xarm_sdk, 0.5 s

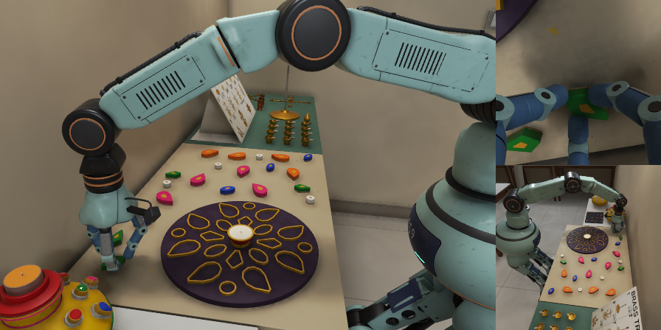R 634 157 787, 0 1 -100, 70 71 0, 20, tips 0 -18 146, 16 9 146, -16 9 146. Base. Camera 350 611 1209, 10 -90 -43, -99 -12 3
arm.set_servo_cartesian([633.7, 156.7, 787.4, 179.9, -0.3, 135.5])
arm.set_gripper_position(123)
arm.move_thumb(0.0, -18.4, 146.1)
arm.move_index(15.9, 8.8, 146.5)
arm.move_middle(-15.8, 8.9, 146.4)
base.move(0.0, 0.0, 0.0)

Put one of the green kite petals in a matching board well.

arm.set_servo_cartesian([567.4, 133.6, 832.6, 179.7, -0.2, 123.9])
arm.set_gripper_position(32)
arm.move_thumb(0.0, -8.6, 141.6)
arm.move_index(1.9, 1.7, 139.5)
arm.move_middle(-1.8, 1.5, 139.2)
base.move(0.0, -0.1, 0.0)
